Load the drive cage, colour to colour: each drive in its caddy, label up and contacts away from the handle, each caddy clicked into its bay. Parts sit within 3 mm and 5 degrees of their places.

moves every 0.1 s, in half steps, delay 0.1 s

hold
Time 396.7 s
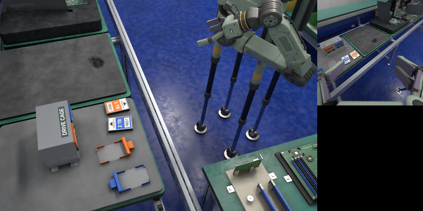C548 R542657485422555530540507591120e643696478

Re514486512
hold
Re546452548
Re554434562
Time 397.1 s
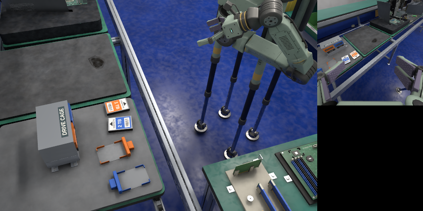C548 R542657485423555531541507591120e647691482

Re547434562
Re527460539
hold
hold
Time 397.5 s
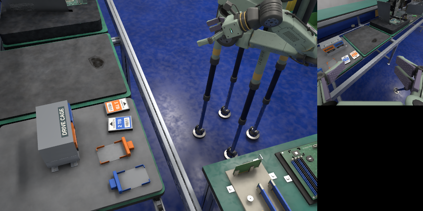C548 R542657485422555530541507591120e654682491

hold
B501501502
B508504509
B519509521
B531516535
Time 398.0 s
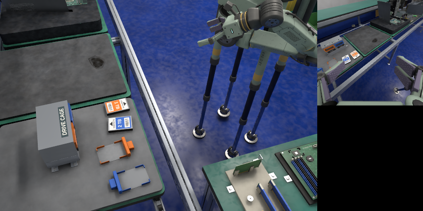C548 R543657482422555529539507592120e655682489

B542522548
B549527557
B554529563
B556531566
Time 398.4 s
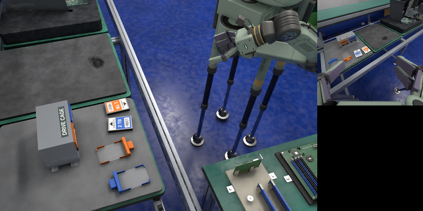C548 R551657452419555517525507596120e661682474

B557531567
B554530562
B548526556
B539521546
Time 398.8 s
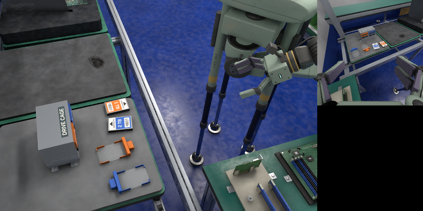C548 R567657414417555502507507600120e672682457

B529515534
B517509520
hold
hold
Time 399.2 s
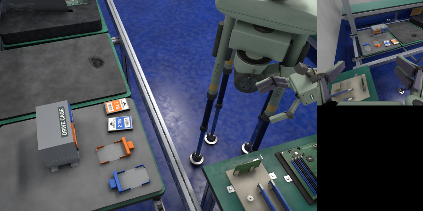C548 R578657398417555495498507600120e677682452

hold
hold
hold
hold
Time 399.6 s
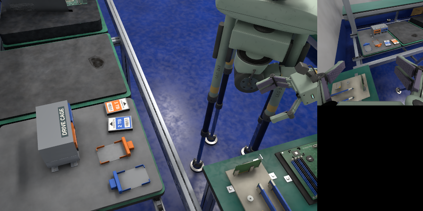C548 R578657399417555495498507600120e677682452

R491504504496504498500
R480512507491510494466
R461524515482518489500
R444532522474524485500
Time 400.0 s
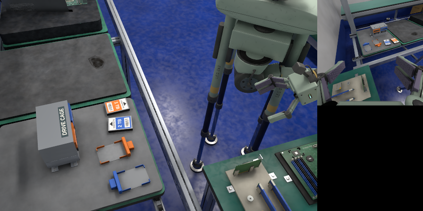C548 R575659400418557496503512599119e676682449

R427542530465532481500
R417550536460540480500e475478441
R414552535459544479500
R412552537457546480500
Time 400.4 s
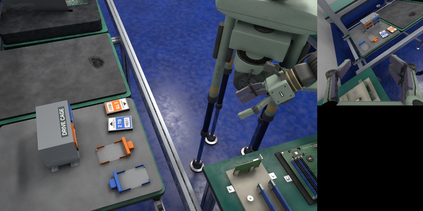C548 R559668407426568499530534589088e671677437

R412550537457546480500
R414550535457546480500e443450425
R414550535460548480500e433444425
R415550534463550481500e420442425
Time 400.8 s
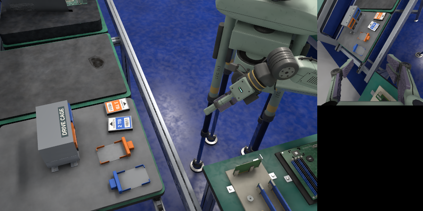C548 R543677413436577500559549564086e663670424

R415550534464552479500e408442425
R415548534467554480500e393446425
R414550535467556480500e370476408
R411552535470558480500e347504400
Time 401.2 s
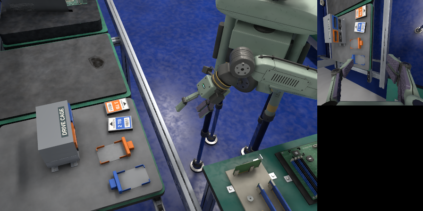C548 R525688421449586501584550523086e643658408

R411552535471558479500e334520407
R413550534473558481500e336518433
R414550535475560481500e342510457
R413550534478560481500e341524470
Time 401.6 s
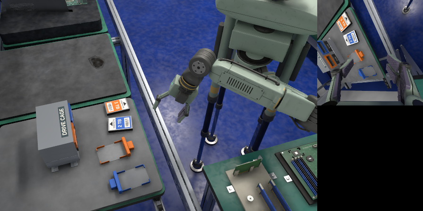C548 R505700429464593501589534470086e602660388

R413550534483560480500e347526483
R414550535484560479500e354520500
R417548533485560481500e366510516
R415550534488562481500
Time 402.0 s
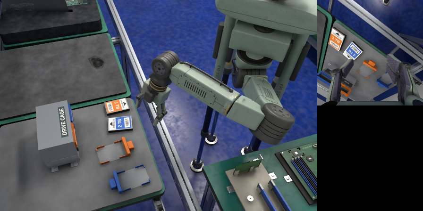C548 R486710436479598501570516430086e571665388

R414550532491562482500
R416550531493562480500
R426550528495554484500
R440550523496544488500e419524539
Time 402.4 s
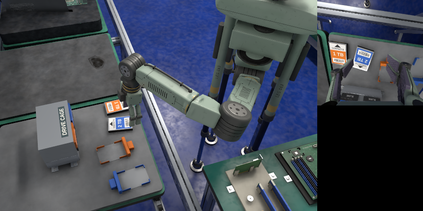C548 R469721444494600501533503406086e546671395

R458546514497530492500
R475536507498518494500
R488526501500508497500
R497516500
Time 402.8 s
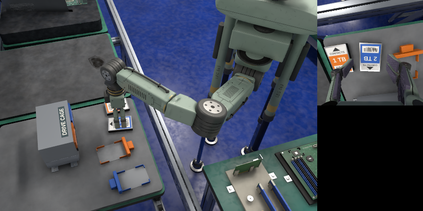C548 R461729447501600500513500401086e538675400

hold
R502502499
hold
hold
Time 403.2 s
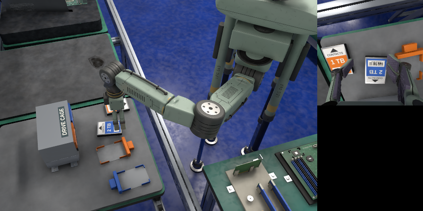C548 R461731447500600500513500401086e538675399

hold
R491500494500500500497
R482502489
R471506482500502500500
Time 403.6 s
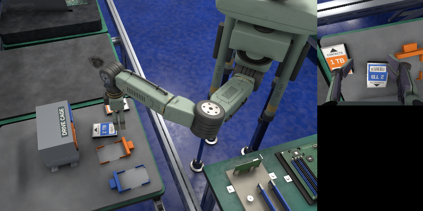C548 R460731446500600500513500401083e537676400

R467510480500504500500
R475518484
R486522491498502501500e492508503
R495520496e500500500
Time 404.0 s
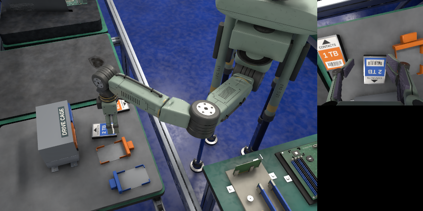C548 R454734442501600500512500401083e534678401

R497512500500500500475e500502500
R500508500500500500500
hold
hold
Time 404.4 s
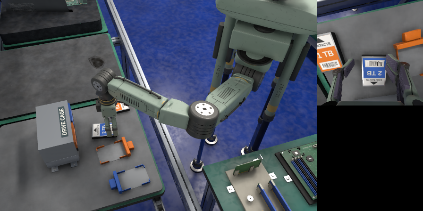C548 R454736442500600499511499401078e534678401

hold
hold
hold
hold
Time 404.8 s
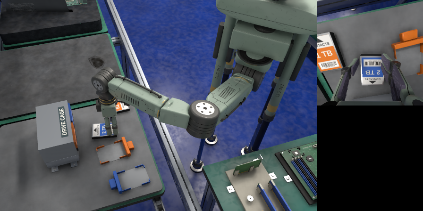C548 R454735441500600498511498401059e534677401

hold
R500506507
R499498506
R491488502506500501500
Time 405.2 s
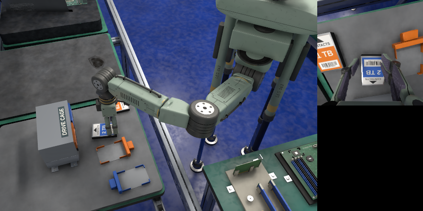C548 R454735442500600498511498401058e534677402

R482476496506500501528
R474474489
R469480489503500500500
R472494489
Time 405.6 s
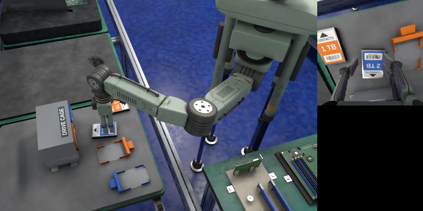C548 R449730440500600501511501401071e532677404

R478506491
R488510494
R494506499
hold
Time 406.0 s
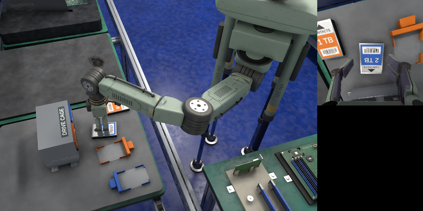C548 R446731439500600502511502401086e530678405

R500502500
hold
hold
hold
R500504500500500500497
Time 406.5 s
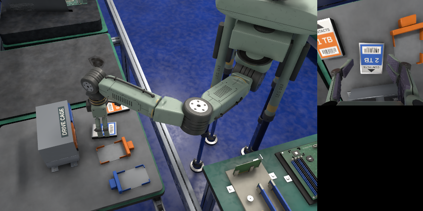C548 R446732439500600501511501401086e530678405

R500508497
R500516497e502500499
R499520496
R500518497499502498500
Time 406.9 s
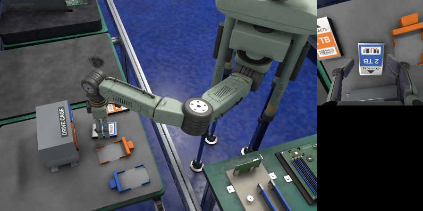C548 R446735438500600501511501401083e530679405

R500514497497502500475
hold
R499504498
hold
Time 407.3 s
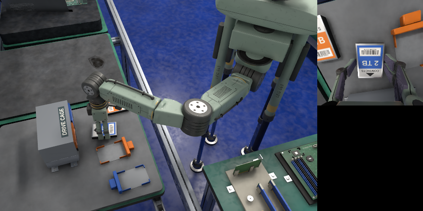C548 R446736438500600500510500401070e530679405

hold
R500496500
R500488500
R502474496500504500500
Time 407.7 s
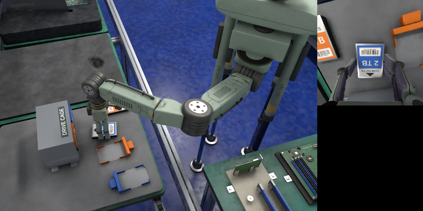C548 R446736438500600500511500401069e530679405

R504464492500512500500
R513462480500530500500
R520468467502552499500e527488482
R530480450502576499500e537496472
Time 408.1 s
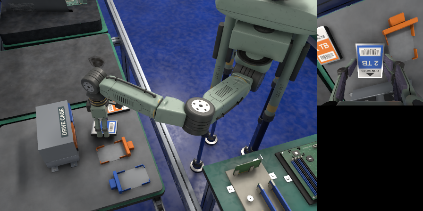C548 R448729434500600500489500401069e533677403

R538492438500596500500e542506466
R540498434500604500500e548510464
R541496431500606500500e547510467
R541496431500608500500e547510469
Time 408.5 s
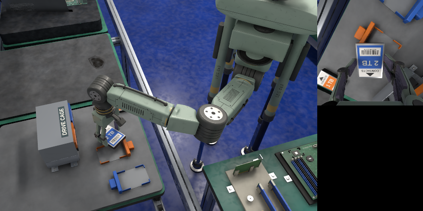C548 R456727420500600500426501433069e542678395

R540498434500604500500e547510472
R540498434500604500500e548510474
R541496431500608500500e549510475
R541496431499610498500e547506479
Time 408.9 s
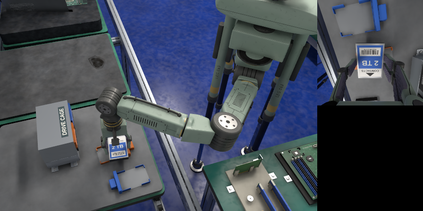C548 R465727406500600500400500503069e553681390

R542498433497610500500e545508481
R542496433498608501500e545512481
R540498434500606500500e545510483
R535500441500592500500e536504488
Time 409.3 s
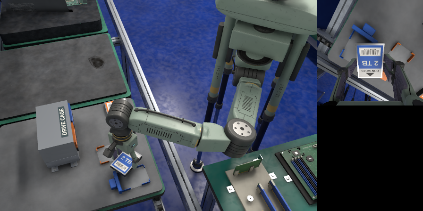C548 R474727392500600499431500573069e562683386

R528506454499574498500
R517508470499548498500
R511510484500528500500
R505508494500512500500
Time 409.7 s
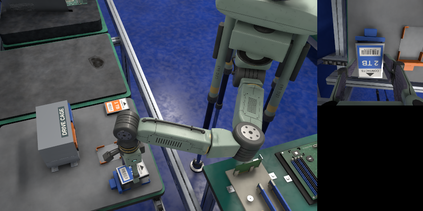C548 R478729385500600499464501593069e567684384

R502506499
hold
hold
hold
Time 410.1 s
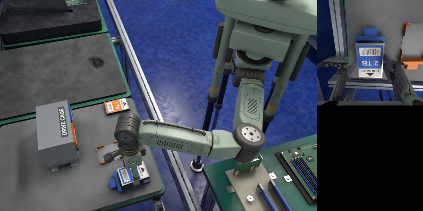C548 R478729385500600499465501594069e567685384

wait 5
R498502501
R498506501
R498512501
R500516500501500502500
R500518500
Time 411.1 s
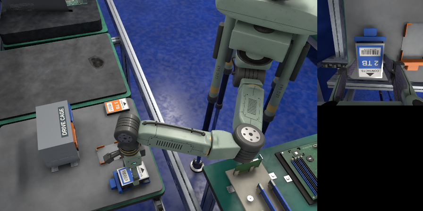C548 R478731385500600499465501594069e567687384

R500516500
R498514501
R500512500
R500508500
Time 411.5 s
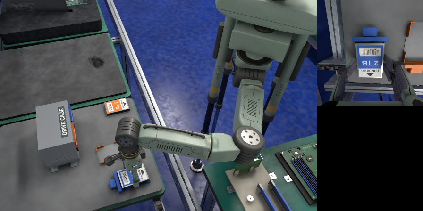C548 R478735385500600500465500594069e567689384

R500504500
hold
hold
R500500500500500500512
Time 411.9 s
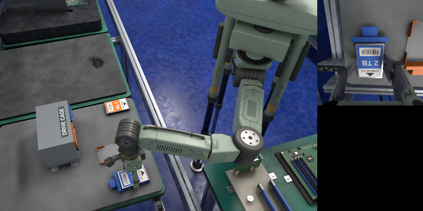C548 R478736385500600500465500594069e567689384

hold
hold
hold
hold
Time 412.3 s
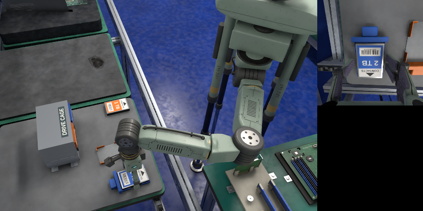C548 R478736385500600499465500594081e567689384

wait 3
R500494500
R501488502e503486500
R499478508
R495470516500500500505
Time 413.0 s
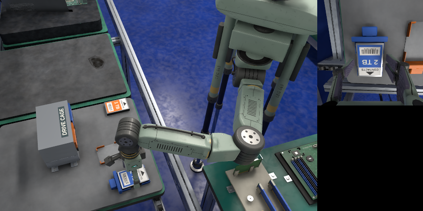C548 R478734385500600499465500594081e567687384

R489470538500502500500
R483476560
R479486581
R474494595e464492512
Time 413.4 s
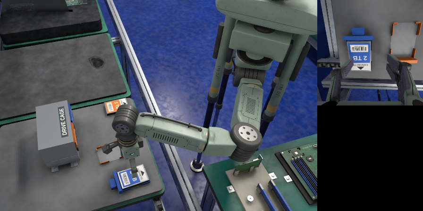C548 R475728397500600499466501594086e563685385

R473498603500502500500e456492515
R475498602e452490519
R474498605502502499500e447494523
R473498603502502499500e448496524
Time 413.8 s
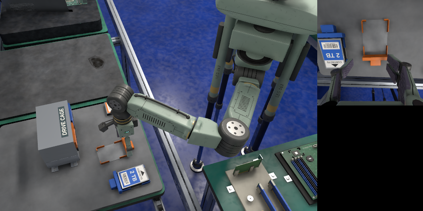C548 R469728419500600499467501594086e553683389

R473498606e442496529
R471498605500502500500e438496534
R472498602e442492536
R473498603501502502500
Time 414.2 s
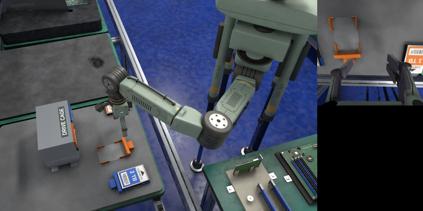C548 R463728441500600499468501595086e540682397

R475498602
R473498603502502499500
R475502592e445494550
R479506579500502500500e455494544
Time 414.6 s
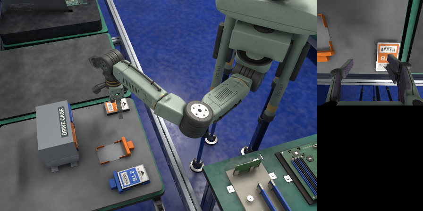C548 R458728462501600499469501595086e527681407

R486508558e470502530
R491512537e482506519
R495512516
R499508506
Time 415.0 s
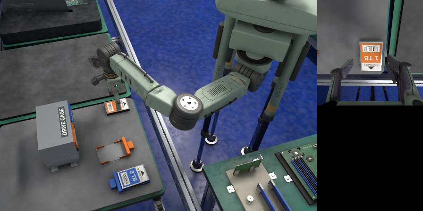C548 R455730471500600499470501595086e522681412

R500504500
hold
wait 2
R500502500500500500497
R500506500
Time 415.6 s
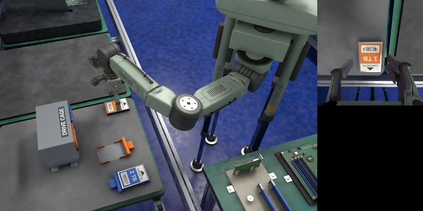C548 R455730471500600499470501595086e522682412

R500514500
R500518500
R499522498
R499520498
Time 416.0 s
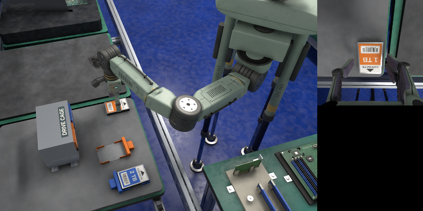C548 R455733471500600499470501595083e522683412

R500516500
R500510500500500500474
R500506500
R499504498
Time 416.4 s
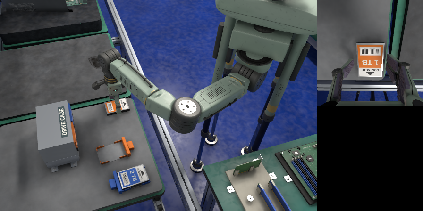C548 R455736471500600499470501595082e522685411

hold
hold
R500500500
hold
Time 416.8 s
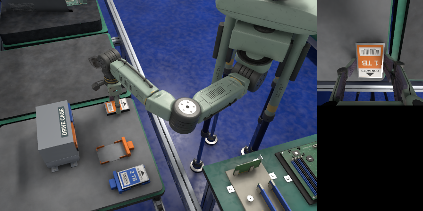C548 R455736471500600499470501595069e522685411

hold
hold
R500496500
R500488500
